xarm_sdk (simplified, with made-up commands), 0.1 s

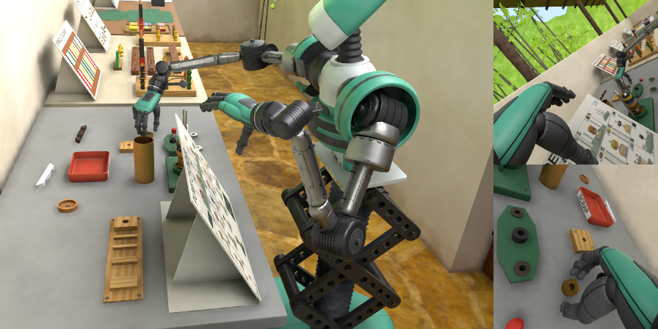R 577 -413 841, -1 1 -100, 64 77 1, 45, tips 15 15 125, 23 75 125, 6 75 125, -10 40 65, -22 40 58. L 410 206 1117, 31 -52 -80, -41 69 -60, 96, tips 15 12 123, 21 -106 124, 4 -106 125, -13 -107 122, -28 -104 102. Base. Camera 584 1169 1536, -20 -86 -46, -98 19 7
right.set_servo_cartesian([576.8, -413.2, 841.5, 179.6, -0.8, 140.5])
right.set_gripper_position(397)
right.move_thumb(15.4, 15.1, 124.6)
right.move_index(23.4, 74.8, 125.4)
right.move_middle(6.4, 74.9, 125.1)
right.move_ring(-10.1, 40.1, 65.4)
right.move_little(-22.0, 40.1, 58.1)
left.set_servo_cartesian([410.3, 205.8, 1117.5, -143.0, -0.1, -149.1])
left.set_gripper_position(850)
left.move_thumb(15.1, 12.0, 123.1)
left.move_index(21.1, -105.7, 124.2)
left.move_middle(4.0, -106.2, 125.3)
left.move_ring(-12.5, -106.9, 121.5)
left.move_little(-28.1, -104.4, 102.2)
base.move(0.0, 0.0, 0.0)

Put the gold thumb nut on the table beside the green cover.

right.set_servo_cartesian([572.2, -398.1, 879.3, 179.2, -1.5, 140.0])
right.set_gripper_position(372)
right.move_thumb(15.4, 18.2, 124.6)
right.move_index(23.4, 74.7, 125.4)
right.move_middle(6.3, 74.8, 125.2)
right.move_ring(-10.1, 40.2, 65.8)
right.move_little(-21.7, 40.1, 58.8)
left.set_servo_cartesian([410.0, 206.0, 1117.8, -143.0, 0.0, -149.1])
